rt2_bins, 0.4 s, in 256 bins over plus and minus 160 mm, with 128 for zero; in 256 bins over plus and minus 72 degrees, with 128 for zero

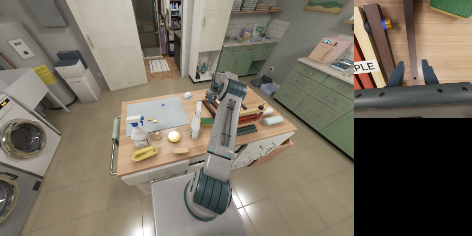R 655 -324 91, -1 0 -100, -10 99 0, 35. Base. Head -14 48. Camera 0 131 726, 65 -16 -74, -24 -97 0

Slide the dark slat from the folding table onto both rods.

0 128 128 98 128 128 128 185 128 128 128 128 128
